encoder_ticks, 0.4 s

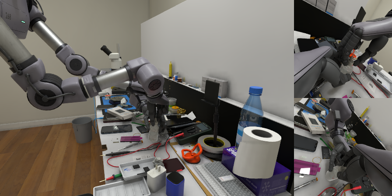R joints 19 -11 87 19 -84 -52, 539 -110 88, 0 0 -100, 57 82 0, 19, tips 15 29 124, 22 63 125, 5 63 126, -11 40 66, -27 37 59. L joints 33 -14 39 60 -59 -25, 541 -103 48, -36 -79 -50, -91 42 -1, 31, tips 21 -25 124, 23 -72 126, 5 -69 125, -12 -43 56, -28 -40 50. Torso joints 492. Base. Camera 319 -733 378, 28 92 -28, 96 -29 -1
2262,1925,3042,2263,1095,1459,19,15,29,124,22,63,125,5,63,126,-11,40,66,-27,37,59,2428,1891,2495,2734,1376,1764,31,21,-25,124,23,-72,126,5,-69,125,-12,-43,56,-28,-40,50,492,0,0,2048

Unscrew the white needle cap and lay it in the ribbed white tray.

2260,1924,3045,2262,1093,1459,2,15,36,123,22,59,125,5,59,124,-12,40,66,-27,37,59,2423,1890,2493,2729,1377,1765,16,22,-71,100,20,-43,116,5,-47,117,-12,-43,56,-27,-39,51,492,0,0,2048
